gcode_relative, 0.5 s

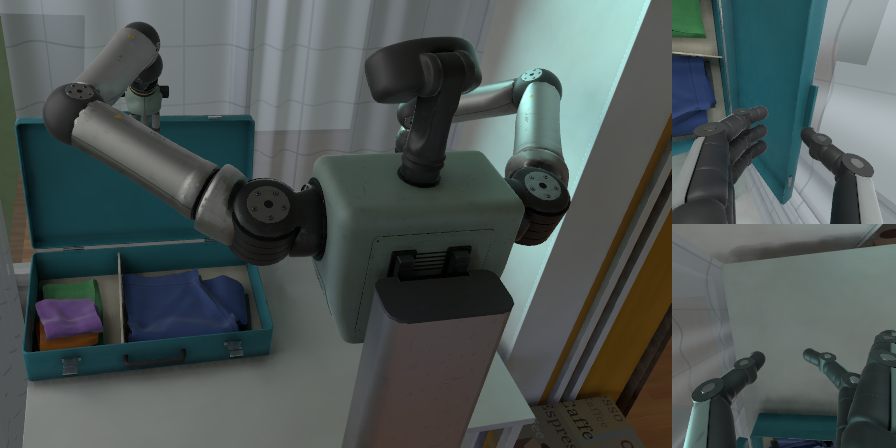R 564 -259 280, 8 -18 -98, -100 -1 -8, 43, tips 0 -31 145, 23 100 131, 0 30 147, -23 101 130. L 715 385 492, 58 -1 -82, 82 1 58, 38, tips 0 29 145, 23 -27 147, 0 -27 147, -23 -27 147. Base. Camera -787 444 1320, 75 -29 -59, -26 -96 13

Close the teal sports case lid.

T1 G91 G1 X0.7 Y-0.1 Z-0.4 A0.0 B0.0 C0.0 S44.1
T2 G91 G1 X34.7 Y6.6 Z-20.9 A0.1 B1.8 C-0.1 S56.1
T2 M100 (thumb) 0.0 4.9 0.0
T2 M100 (index) 0.0 -4.3 0.0
T2 M100 (middle) 0.0 -5.2 0.1
T2 M100 (ring) 0.0 -5.2 0.1
